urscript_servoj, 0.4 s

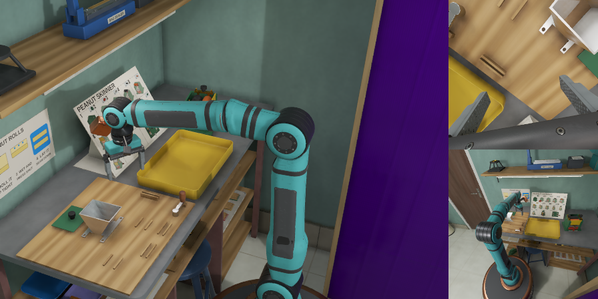R joints -72 -3 103 -1 80 37, 235 539 139, 1 -1 -100, -59 81 -1, 106. Base. Camera -1182 163 1146, 84 3 -54, 5 -100 2
servoj([-1.2626, -0.0464, 1.7944, -0.0108, 1.3991, 0.6390])
rq_move(9)
set_base([0.000, 0.000, 0.0000])

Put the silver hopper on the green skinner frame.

servoj([-1.4780, -0.0057, 1.7884, 0.0051, 1.3615, 0.3040])
